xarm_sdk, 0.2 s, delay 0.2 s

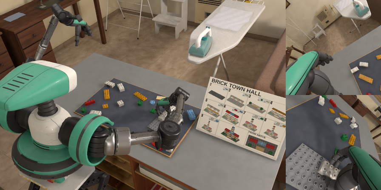R 571 -241 39, -1 2 -100, 19 98 2, 33, tips 15 23 124, 24 70 125, 7 70 125, -10 43 56, -22 42 51. L 557 215 446, 0 0 -100, -100 0 0, 96, tips 15 12 123, 21 -106 124, 4 -106 125, -13 -107 122, -28 -104 102. Base. Camera -446 -755 1148, 65 41 -64, 47 -88 -8
right.set_servo_cartesian([570.8, -241.2, 39.2, 179.1, -0.7, 169.1])
right.set_gripper_position(290)
right.move_thumb(15.2, 22.6, 123.9)
right.move_index(23.9, 70.5, 124.9)
right.move_middle(6.7, 70.3, 124.7)
right.move_ring(-10.0, 42.7, 56.3)
right.move_little(-22.0, 42.0, 51.1)
left.set_servo_cartesian([557.0, 215.2, 446.2, 179.9, 0.1, -90.0])
left.set_gripper_position(850)
left.move_thumb(15.1, 12.0, 123.1)
left.move_index(21.1, -105.7, 124.2)
left.move_middle(4.0, -106.2, 125.3)
left.move_ring(-12.5, -106.9, 121.5)
left.move_little(-28.1, -104.4, 102.2)
base.move(0.0, 0.0, 0.0)

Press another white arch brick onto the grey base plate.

right.set_servo_cartesian([561.0, -215.2, 66.8, 179.1, -0.8, 164.7])
right.set_gripper_position(383)
right.move_thumb(15.2, 17.7, 123.9)
right.move_index(23.9, 75.6, 124.9)
right.move_middle(6.7, 76.0, 124.7)
right.move_ring(-9.9, 39.6, 62.7)
right.move_little(-21.0, 39.5, 55.9)
left.set_servo_cartesian([556.8, 215.0, 446.1, 180.0, 0.1, -90.0])
